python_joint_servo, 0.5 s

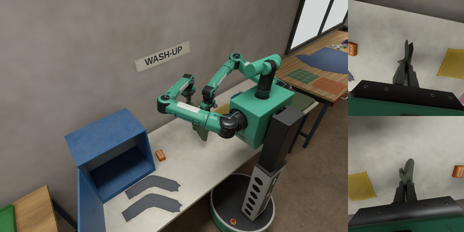R joints 103 2 -98 111 -81 78 -74, 381 111 333, 0 1 -100, -1 100 1, 7. L joints 97 29 -98 94 -84 86 64, 609 106 332, -1 1 -100, 0 -100 -1, 8. Torso joints 768. Base. Camera -445 911 1326, 65 -40 -65, -58 -81 -8
right.servo_j([1.792, 0.038, -1.712, 1.934, -1.412, 1.364, -1.287])
right.gripper.move(0.007)
left.servo_j([1.696, 0.509, -1.703, 1.643, -1.468, 1.499, 1.124])
left.gripper.move(0.008)
torso.move(0.768)
base.move(0.000, 0.000, 0.000)

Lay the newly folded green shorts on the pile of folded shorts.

right.servo_j([1.794, 0.043, -1.711, 1.941, -1.411, 1.364, -1.285])
right.gripper.move(0.004)
left.servo_j([1.698, 0.506, -1.702, 1.645, -1.469, 1.500, 1.129])
base.move(-0.005, -0.021, 0.000)
